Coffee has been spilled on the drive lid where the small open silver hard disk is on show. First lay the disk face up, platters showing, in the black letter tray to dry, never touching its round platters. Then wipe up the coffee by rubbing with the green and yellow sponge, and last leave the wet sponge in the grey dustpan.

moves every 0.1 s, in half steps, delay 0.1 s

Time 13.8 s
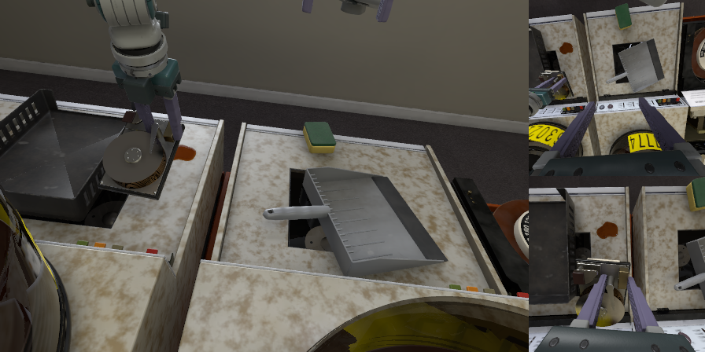C541 R465587374505597525598500482036e456528414 L527529361500600500600500493080e574491383

R448496534501498502500
R435496543501498502500
R426496551499496503500
R421494554
R419494555499496503500
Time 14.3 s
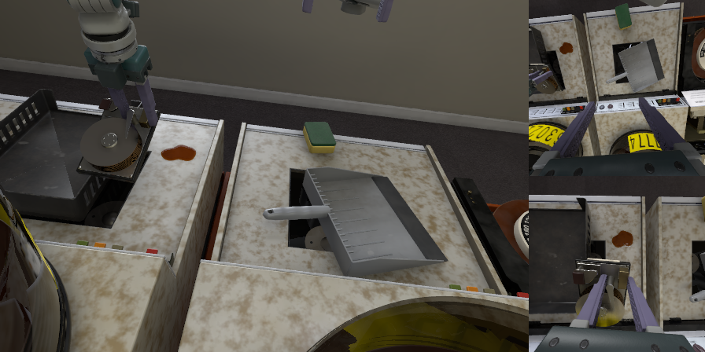C541 R449587385504597525599500485036e447523426 L527529362500600501600500493080e574491383

R419494555501496502500
R417496556499496503500
R417496556499496503500
R417494556500496504500
R421496551500496504500
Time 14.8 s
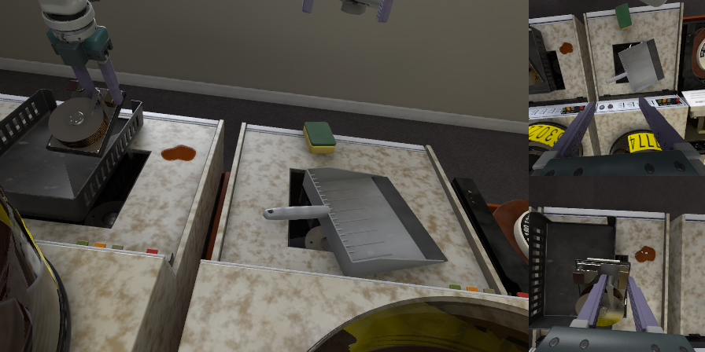C541 R429587400504597526599499488036e440515436 L527529362500600501600500493080e574491383

R431508545
R444522535499498503500
R466538521
R482552509
R494560501
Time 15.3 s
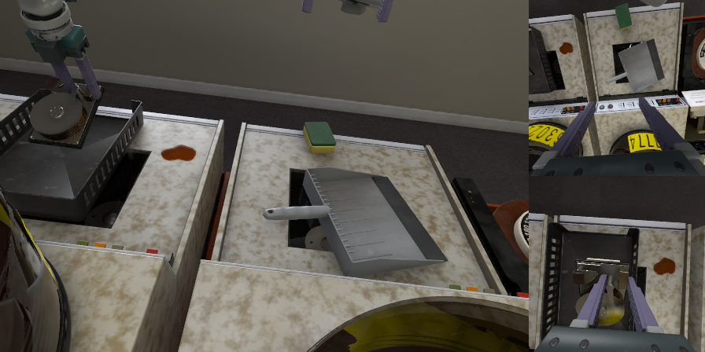C541 R418597408503596526599500490036e441516438 L527529361500600500600500493080e574491383

R498562497
R498556497
R498550497
R496540498497500502500
R496534498492500503500
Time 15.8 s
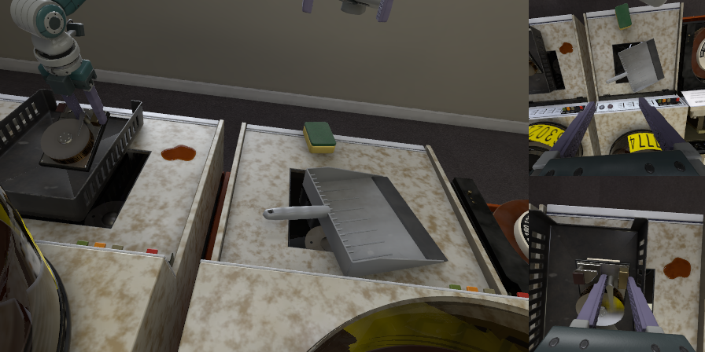C541 R418610408503597526599500490036e446526432 L527529361500600500600500493080e574491383

R496530505482500504500
R499530510473498505500
R501528516469498503500
R502530515467500504500
R503526512471500502500
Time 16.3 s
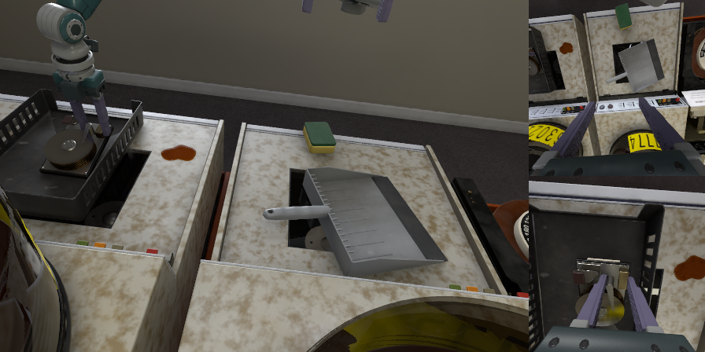C541 R418619411499600499599501490036e444524445 L527529361500600501600500493080e574491383

R501520509476500503500
R499514506482500502500
R499510503487500501500
R497508502491500501500
R498506501494500501500
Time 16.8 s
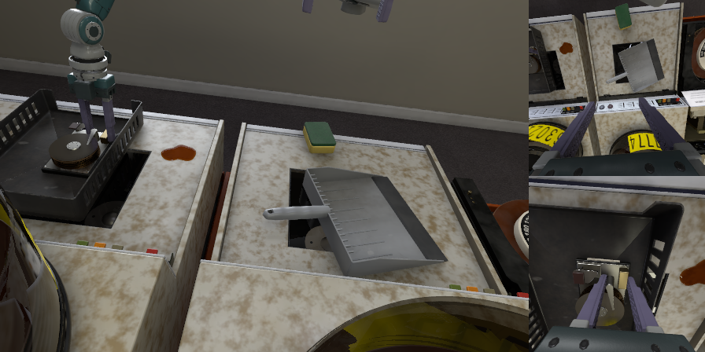C541 R418623412498599485600501490036e444524451 L527529361500600500600500493080e574491383

R498504501496500500500
hold
R498500501
hold
hold
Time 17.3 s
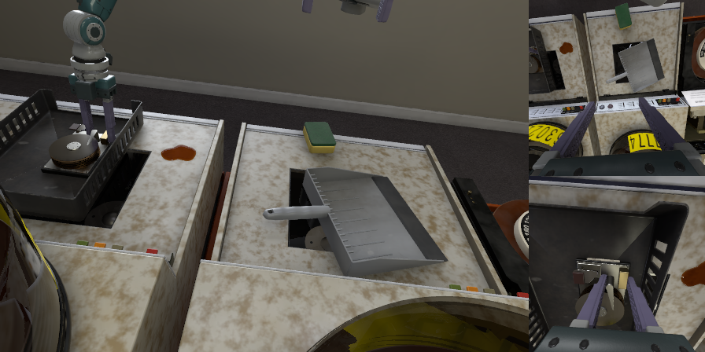C541 R418623412498599485600500490036e444525452 L527529361500600500600500493080e574491383

hold
R498504501499500498510
R498504501499500498507
R500504500
hold
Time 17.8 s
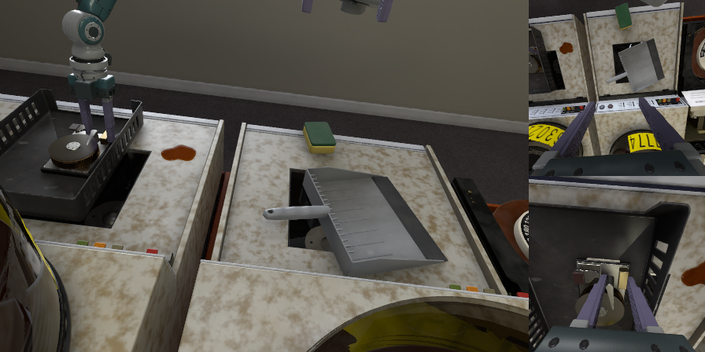C541 R418623412499599484600500491036e445525452 L527529361500600500600500493080e574491383

hold
hold
R501496502
R500484504
R499464503
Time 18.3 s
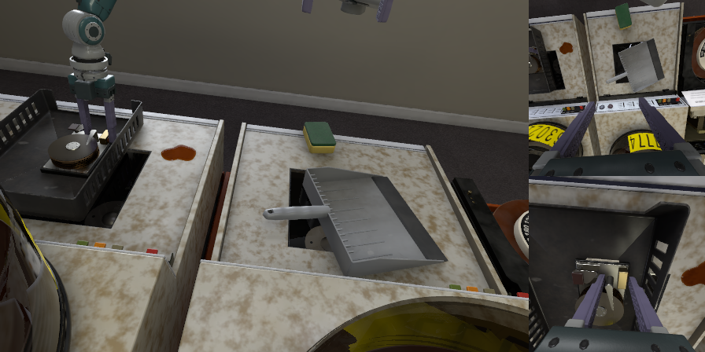C541 R418622412499599484600500490043e444524452 L527529361500600500600500493080e574491383

R501442502
R504436500500500500500e468408489
R513446494e471404461
R521458492501500497500e482408429
R521462492e489418422
